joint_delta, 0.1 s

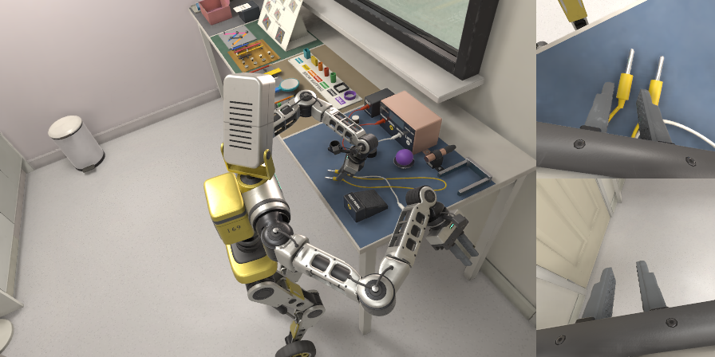R joints 91 57 -79 101 -138 108 91, 523 -418 191, 37 -66 -65, -87 -49 0, 27. L joints 94 24 -105 90 -71 102 -149, 382 136 35, -40 28 -87, 56 83 0, 28. Torso joints 422. Base. Camera 15 -810 1153, 6 68 -73, 95 -27 -18

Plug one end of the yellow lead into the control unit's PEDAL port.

L485507492512485484503500 B500500500
